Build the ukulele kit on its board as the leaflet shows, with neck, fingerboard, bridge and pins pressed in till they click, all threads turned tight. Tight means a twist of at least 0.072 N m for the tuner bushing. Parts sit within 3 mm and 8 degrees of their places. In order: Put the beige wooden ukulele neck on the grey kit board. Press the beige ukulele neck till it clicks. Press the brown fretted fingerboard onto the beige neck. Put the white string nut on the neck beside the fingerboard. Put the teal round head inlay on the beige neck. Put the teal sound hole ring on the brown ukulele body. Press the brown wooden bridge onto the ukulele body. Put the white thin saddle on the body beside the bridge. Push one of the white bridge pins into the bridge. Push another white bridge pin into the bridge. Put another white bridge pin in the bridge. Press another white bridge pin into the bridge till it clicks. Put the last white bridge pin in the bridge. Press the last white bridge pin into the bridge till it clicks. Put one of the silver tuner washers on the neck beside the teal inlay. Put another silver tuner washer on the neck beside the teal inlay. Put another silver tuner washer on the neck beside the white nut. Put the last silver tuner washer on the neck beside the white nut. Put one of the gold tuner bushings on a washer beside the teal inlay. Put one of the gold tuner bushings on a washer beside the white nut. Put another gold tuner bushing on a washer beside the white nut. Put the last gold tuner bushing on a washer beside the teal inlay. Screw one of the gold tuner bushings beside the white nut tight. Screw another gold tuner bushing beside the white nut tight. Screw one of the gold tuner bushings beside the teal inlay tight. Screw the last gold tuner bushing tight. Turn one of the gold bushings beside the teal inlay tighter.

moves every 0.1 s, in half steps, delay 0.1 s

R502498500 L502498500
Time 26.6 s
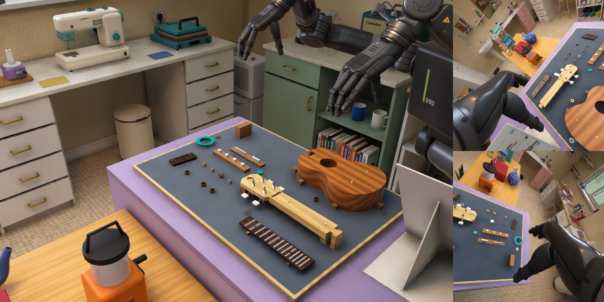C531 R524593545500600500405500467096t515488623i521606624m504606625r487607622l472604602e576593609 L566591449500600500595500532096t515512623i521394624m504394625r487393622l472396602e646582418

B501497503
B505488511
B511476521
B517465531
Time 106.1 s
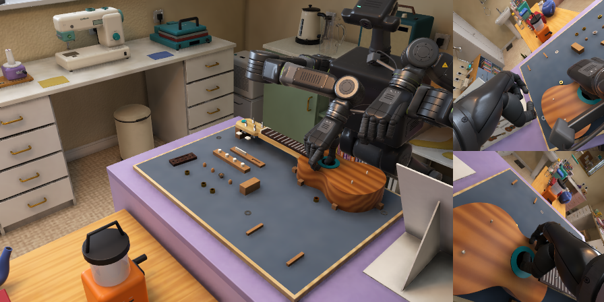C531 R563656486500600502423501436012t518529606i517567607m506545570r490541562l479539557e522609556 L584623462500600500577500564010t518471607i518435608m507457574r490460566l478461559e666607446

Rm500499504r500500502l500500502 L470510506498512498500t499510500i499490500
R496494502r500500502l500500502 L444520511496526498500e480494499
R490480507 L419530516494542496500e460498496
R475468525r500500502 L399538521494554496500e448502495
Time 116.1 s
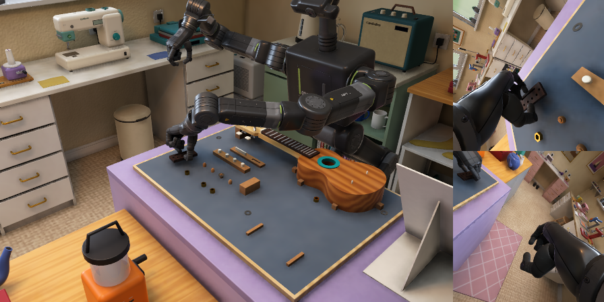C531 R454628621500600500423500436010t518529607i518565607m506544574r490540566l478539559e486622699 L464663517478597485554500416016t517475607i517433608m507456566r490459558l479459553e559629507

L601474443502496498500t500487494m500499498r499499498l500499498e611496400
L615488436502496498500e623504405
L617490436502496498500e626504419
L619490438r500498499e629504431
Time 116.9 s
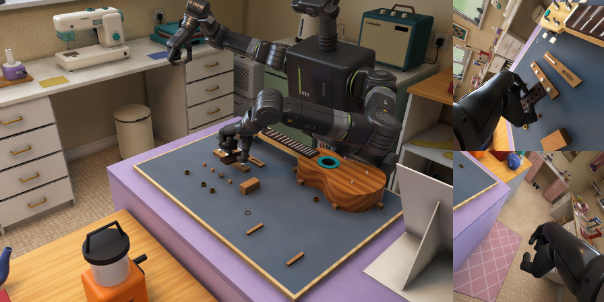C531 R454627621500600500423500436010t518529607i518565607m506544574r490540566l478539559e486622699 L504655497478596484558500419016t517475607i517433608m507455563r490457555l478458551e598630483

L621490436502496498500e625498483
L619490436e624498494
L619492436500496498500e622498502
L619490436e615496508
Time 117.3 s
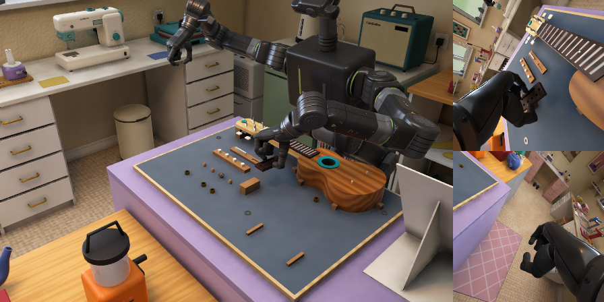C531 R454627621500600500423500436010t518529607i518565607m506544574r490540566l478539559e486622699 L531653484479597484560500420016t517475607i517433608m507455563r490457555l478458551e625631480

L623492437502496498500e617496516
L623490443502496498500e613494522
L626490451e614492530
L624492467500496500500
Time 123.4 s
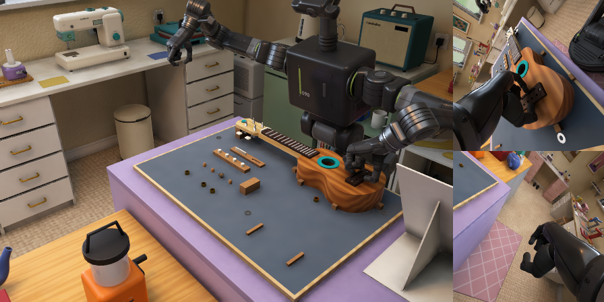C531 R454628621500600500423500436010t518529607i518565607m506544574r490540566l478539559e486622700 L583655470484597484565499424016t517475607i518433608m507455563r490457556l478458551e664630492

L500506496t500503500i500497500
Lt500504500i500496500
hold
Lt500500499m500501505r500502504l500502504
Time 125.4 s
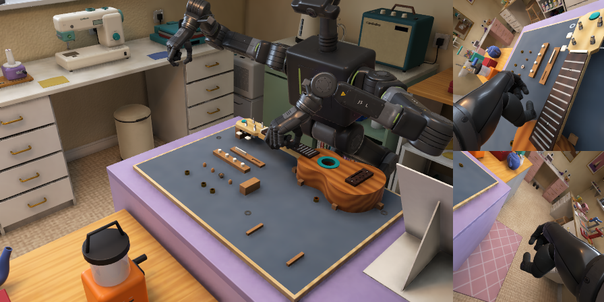C531 R454628621500600500423500436010t518529607i518565607m506544574r490540566l478539559e486622700 L532653507502600493598499521006t517469606i518439607m506457574r490460566l479461559e616628480

L399516569508438506500t501493498i501506498m500500499r500500498l500500499
L407524565506442506500t500504502i499495503m500500501r500500501l500500501e364482537
L432540548504458504500i499496502
L459552528502474504500i499495502
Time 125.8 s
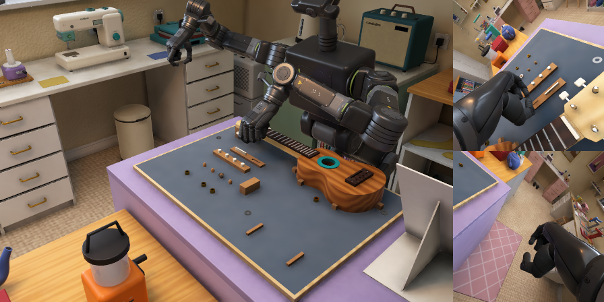C531 R454628621500600500423500436010t518529607i518565607m506544574r490540566l478539559e486622700 L513656521501600499582500558000t518465605i519442607m506457573r490460565l479461559e590626486

L483554511502488502500
L494542500
L498526498
L500512498
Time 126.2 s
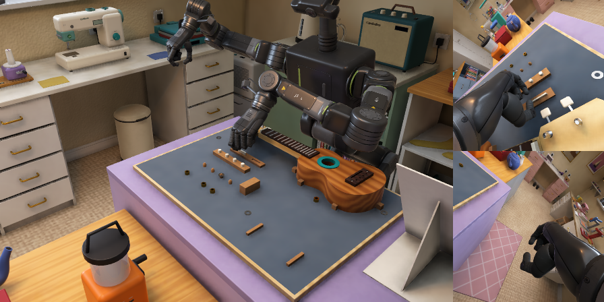C531 R454628621500600500423500436010t518529607i518565607m506544574r490540566l478539559e486622699 L510664524500600500577500564005t518468606i518439608m506457574r490460566l479461559e587630487

hold
hold
hold
hold
hold
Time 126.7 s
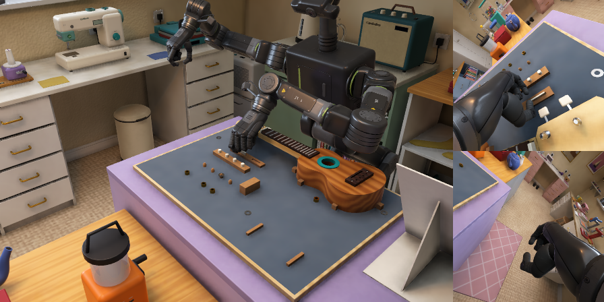C531 R454628621500600500423500436010t518529607i518565607m506544574r490540566l478539559e486622700 L510665524500600500577500564005t518468606i518438608m506457574r490460566l479461559e587630487

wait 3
L502512498
L502520500
L502524500
L500520500
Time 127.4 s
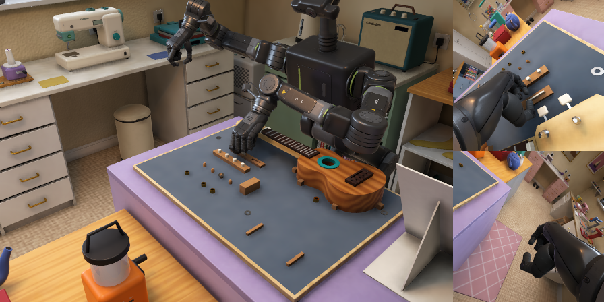C531 R454628621500600500423500436010t518529607i518565607m506544574r490540566l478539559e486622699 L510667524500600500577500564005t518468606i518438608m506457574r490460566l479461559e587632487

L498512498
Lt500498500i501503500
Lt500495500i501505500
hold
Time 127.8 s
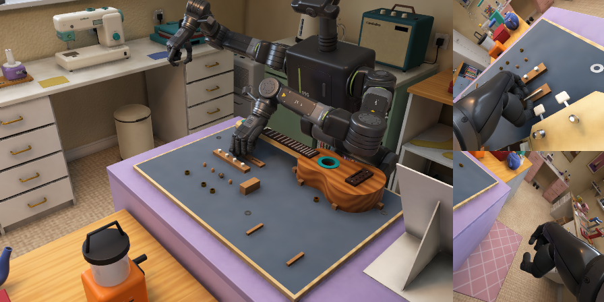C531 R454628621500600500423500436010t518529607i518565607m506544574r490540566l478539559e486622699 L510669524500600500577500564004t518467606i518440608m506457574r490460566l479461559e587633487

L500504498i500505500
Li500505500
Lt500499500i500505500
Lt500498500
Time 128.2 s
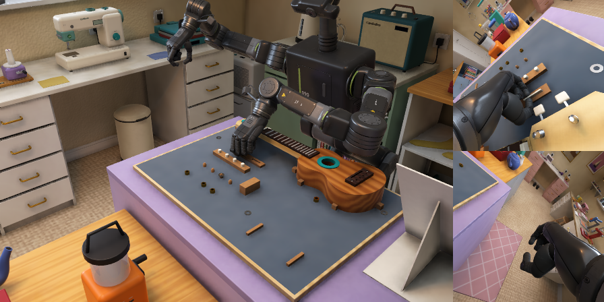C531 R454628621500600500423500436010t518529607i518565607m506544574r490540566l478539559e486622699 L510669524500600500577500564000t518463606i519445608m506457574r490460566l479461559e587633487

Lt500501499i500501499
Lt501497498i501503498m500500498r500500499l500500499
Lt501495496i502506496m500500497r500500497l501500497
Lt500494496m500500497
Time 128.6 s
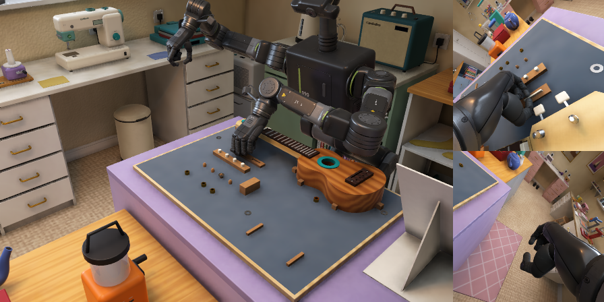C531 R454628621500600500423500436010t518529607i518565607m506544574r490540566l478539559e486622699 L510669524500600500577500564000t518463606i519447607m506457573r490460565l478461559e587633487

Lt500493497i500507497m500500497r500500497l501499497
Li500507497m500500497r500500497l501499497
L500500498m500500497
L500496496t501494497m500500497r500500497l500500498
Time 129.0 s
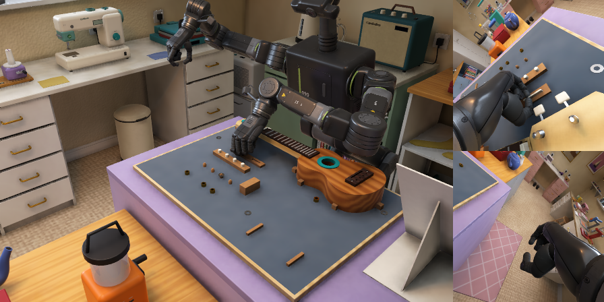C531 R454628621500600500423500436010t518529607i518565607m506544574r490540566l478539559e486622700 L510669524500600500577500564000t518462606i519447608m507457569r490460561l479460555e587633487

L498490496m500500497l500500498
L500482496i500508495m500500497r500499497l500500498
L506476492502504500500
L513470481502510498500t501493497m500499498l500499499
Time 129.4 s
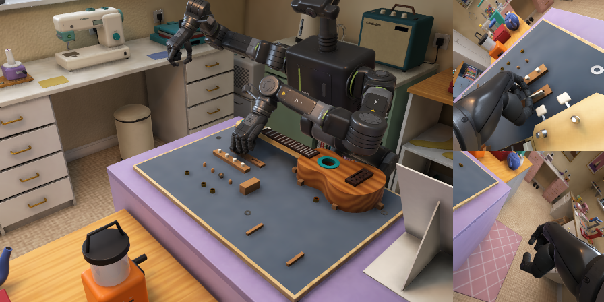C531 R454628621500600500423500436010t518529607i518565607m506544574r490540566l478539559e486622700 L510666524500600500577500564000t518462606i520448608m507457565r491460558l479460553e587632487

L528472458504524498500r499499499e565480475
L545476438506538498500
L564482413508550498500
L573482402508560498500m500499499r500499499l500499499
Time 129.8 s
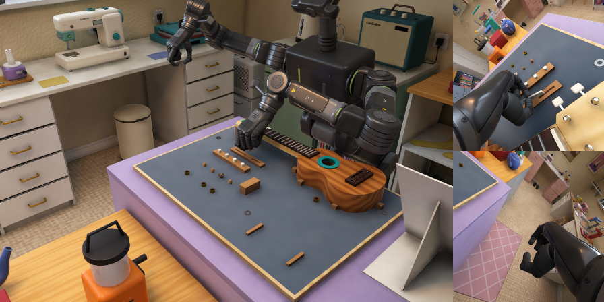C531 R454628621500600500423500436010t518529607i518565607m506544574r490540566l478539559e486622699 L517660516502600502587497549000t517462606i519448608m507456564r490459557l479459552e604630481

L577484396508564496500
L579482396508566496500
L579482396508564494500
L579482394506566494500
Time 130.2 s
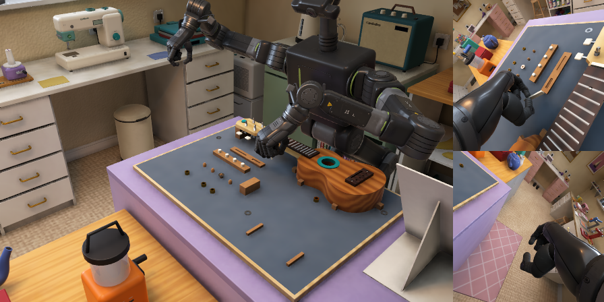C531 R454628621500600500423500436010t518529607i518565607m506544574r490540566l478539559e486622700 L533656497506600506599493509000t517462606i519448608m507455563r490458556l478458551e626632480

L581482396506566492500
L583482400504566492500e534488504
L594482415504566492500
L605482432502566492500
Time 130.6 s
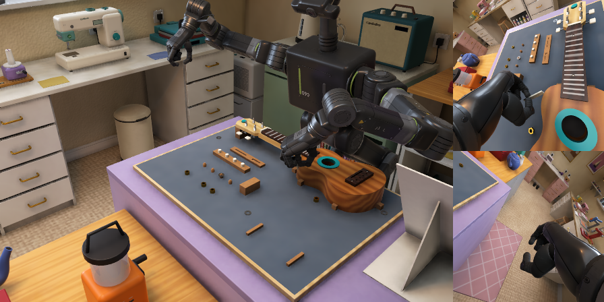C531 R454628621500600500423500436010t518529607i518565607m506544574r490540566l478539559e486622700 L549652478513599505593489466000t517462606i519448608m507455563r490458556l478458551e632631481

L612486456502562492500
L609488476500554492500
L596494491500544492500
L578498496500534492500
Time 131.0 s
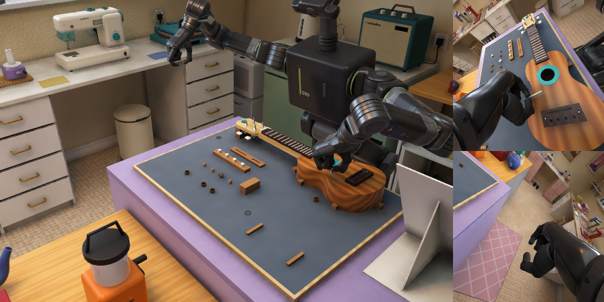C531 R454628621500600500423500436010t518529607i518565607m506544574r490540566l478539559e486622700 L571649470518598500573486433000t517462606i519448608m507455563r490458556l478458551e638630482

L550510497500522494500
L528516499498512496500
L510516497500506496500
hold
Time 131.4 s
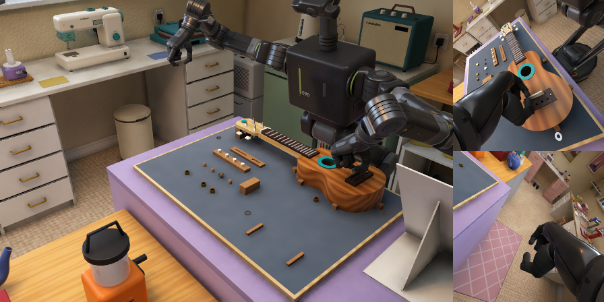C531 R454628621500600500423500436010t518529607i518565607m506544574r490540566l478539559e486622700 L580650470520598496562484423000t517462606i519448608m507455563r490458556l478458551e642631483

hold
hold
hold
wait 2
L498504496502494502500
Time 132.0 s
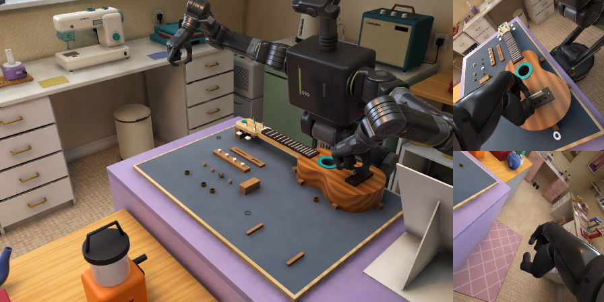C531 R454628621500600500423500436010t518529607i518565607m506544574r490540566l478539559e486622700 L580651470522598497562484423000t517462606i519448608m507455563r490458556l478458551e641631482

L496504496508484502500
L498506496510482501500
L498508496
L498508496
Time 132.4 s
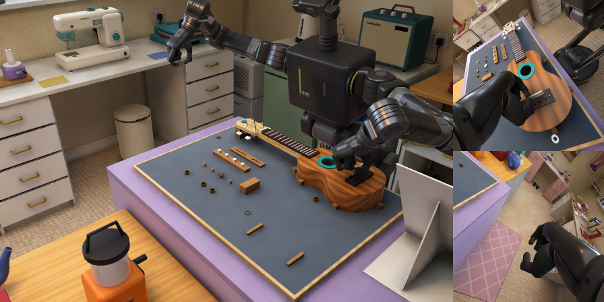C531 R454628621500600500423500436010t518529607i518565607m506544574r490540566l478539559e486622700 L580651471521598503568488428000t517462606i519448608m507455563r490458556l478458551e643631483

L498508496
hold
L500506496
L498506498
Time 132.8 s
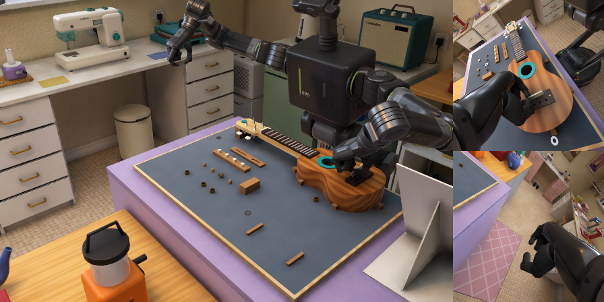C531 R454628621500600500423500436010t518529607i518565607m506544574r490540566l478539559e486622700 L580652471521598503569488428000t517462606i519448608m507455563r490458556l478458551e643631483

hold
L496504498502498502500
L498504496504498504500
L498504494508498508500
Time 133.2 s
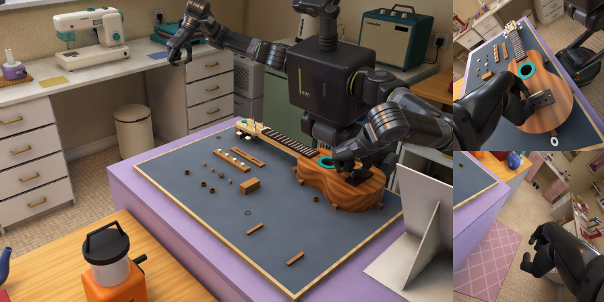C531 R454628621500600500423500436010t518529607i518565607m506544574r490540566l478539559e486622700 L579652471520598504569489429000t517462606i519448608m507455563r490458556l478458551e643632483

L500504494515498513500
L500504492519496517500
L502506492519496517500
L502504492515496517500
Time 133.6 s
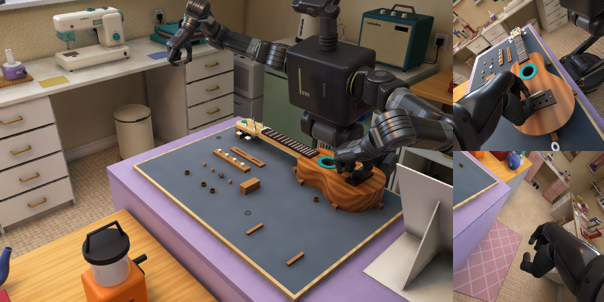C531 R454628621500600500423500436010t518529607i518565607m506544574r490540566l478539559e486622700 L579653471511598514571502429000t517462606i519448608m507455563r490458556l478458551e645633484

L502504492509498516500
L500504494503498514500t503493497i502508494r500499500
L500506494497500512500
L500506496493500510500
